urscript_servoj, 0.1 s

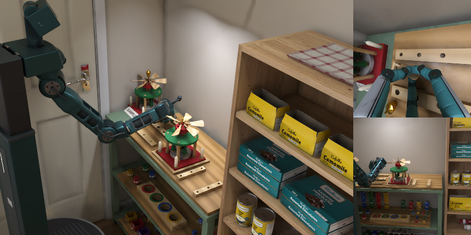R joints 25 33 81 67 -78 107, 657 -85 59, 52 29 -81, -48 -69 -55, 0, tips 0 -6 151, 6 3 152, -9 5 153. Torso joints 543. Base. Camera -644 -1562 1193, 59 64 -50, 75 -66 4
servoj([0.4415, 0.5788, 1.4151, 1.1668, -1.3560, 1.8606])
rq_move(255)
set_thumb([0.000, -0.006, 0.151])
set_index([0.006, 0.003, 0.152])
set_middle([-0.009, 0.005, 0.153])
set_torso([0.543])
set_base([0.000, 0.000, 0.0000])

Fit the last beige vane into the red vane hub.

servoj([0.4417, 0.5780, 1.4124, 1.1685, -1.3541, 1.8566])
rq_move(211)
set_thumb([0.000, 0.015, 0.138])
set_index([-0.021, -0.012, 0.129])
set_middle([0.022, -0.012, 0.128])
set_torso([0.548])
set_base([0.000, 0.000, -0.0001])
